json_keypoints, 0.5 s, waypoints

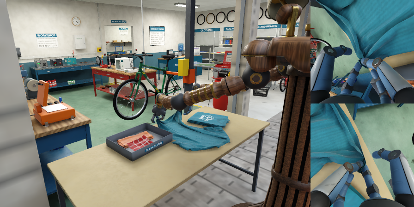R 972 -194 107, 45 30 -84, 38 -92 -12, 0, tips 0 -10 181, 55 0 179, 1 8 183, -55 0 178. L 972 106 103, 46 -30 -83, -89 -15 -44, 0, tips 0 8 179, 55 0 179, 2 -12 179, -54 0 179. Base. Camera -354 1295 789, 72 -63 -29, -66 -75 -3
{"right": {"points": [917.9, -229.3, 207.8, 968.6, -184.7, 108.1, 976.1, -203.1, 105.7], "thumb": [0.0, -9.7, 181.4], "index": [55.0, 0.0, 179.3], "middle": [1.0, 8.2, 183.0], "ring": [-54.9, 0.1, 178.4]}, "left": {"points": [916.3, 142.6, 202.9, 962.8, 104.6, 98.5, 980.6, 107.7, 107.3], "thumb": [0.0, 7.8, 178.7], "index": [54.8, 0.0, 179.0], "middle": [1.8, -11.9, 179.0], "ring": [-54.3, 0.2, 178.9]}, "base": [0.0, 0.0, 0.000]}

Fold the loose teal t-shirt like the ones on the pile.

{"right": {"points": [906.3, -250.0, 220.0, 953.3, -207.7, 117.5, 965.9, -223.1, 118.9], "thumb": [0.0, 25.5, 155.0], "index": [54.7, 0.0, 179.3], "middle": [0.3, -44.2, 141.7], "ring": [-55.2, 0.0, 178.4]}, "left": {"points": [904.8, 158.9, 216.2, 950.9, 125.9, 110.0, 968.0, 121.9, 120.6], "thumb": [0.0, -21.0, 156.6], "index": [55.3, 0.0, 179.5], "middle": [0.2, 29.1, 145.1], "ring": [-55.4, 0.3, 179.6]}}
